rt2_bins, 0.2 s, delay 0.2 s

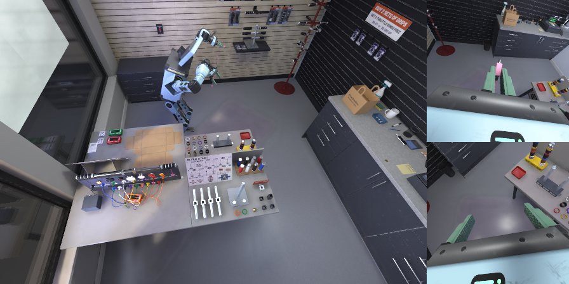R 478 -182 477, 63 -20 -75, -31 -95 -1, 108. L 490 176 653, 90 0 -44, 1 -100 1, 12. Base. Camera 536 -1764 1642, -2 57 -82, 100 9 3

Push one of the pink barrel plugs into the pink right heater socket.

0 128 128 128 128 128 128 4 128 128 128 128 128 128 254 134 129 128
